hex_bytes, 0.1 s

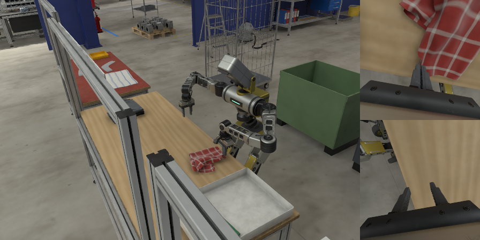R -8 1061 1865, 0 100 0, -89 0 -46, 50. L 219 1128 1453, 0 100 0, -46 0 89, 2. Base. Camera 1977, -3 51 86, 100 6 0

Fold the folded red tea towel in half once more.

8008008008008008008B27FB8127DC8077FE800F59800800800
